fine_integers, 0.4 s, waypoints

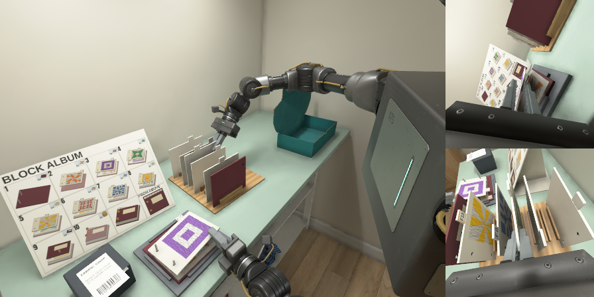R 624 -333 136, 33 63 -70, 88 -47 -1, 4. L 502 17 63, 85 -53 0, -9 -14 -99, 14. Base. Camera 299 459 620, 30 -82 -50, -95 -32 -5
62383,-33286,13638,-22074,-13260,-9164,374,50250,1716,6284,-10466,15700,-17203,1429,0,0,0

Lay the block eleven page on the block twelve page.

61664,-34048,24616,-22024,-13286,-9226,0,47412,3403,8017,-10635,15945,-17935,1425,-1,0,4
